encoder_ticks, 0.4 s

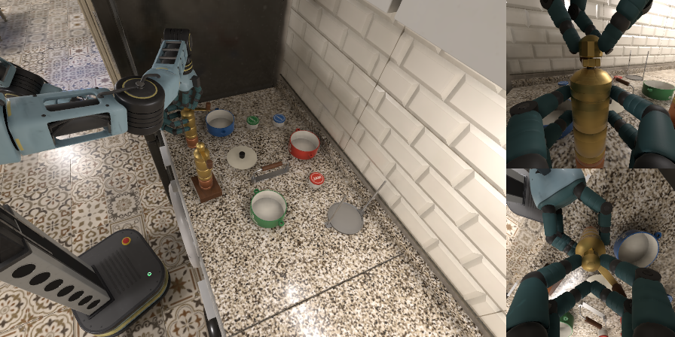R joints 76 14 -82 62 -105 87 -152, 564 -72 209, 0 0 -100, 94 33 0, 18, tips 19 -17 129, 19 18 130, -19 5 126, -19 -6 125. L joints 20 12 -54 65 19 21 96, 554 -53 133, 72 -69 1, -69 -72 0, 40, tips 19 28 130, 19 -29 131, -19 -29 131, -19 28 131. Torso joints 916. Base. Camera 192 -730 813, 45 41 -79, 72 -69 5
2908,2211,1118,2757,857,3042,319,18,19,-17,129,19,18,130,-19,5,126,-19,-6,125,2277,2188,1437,2783,2262,2291,3137,40,19,28,130,19,-29,131,-19,-29,131,-19,28,131,916,0,0,2048

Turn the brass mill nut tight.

2903,2220,1124,2777,849,3048,478,3,19,3,121,19,-15,113,-19,-13,115,-19,13,115,2278,2186,1435,2773,2263,2295,3139,25,19,4,122,19,11,111,-19,12,111,-19,-11,112,916,0,0,2048
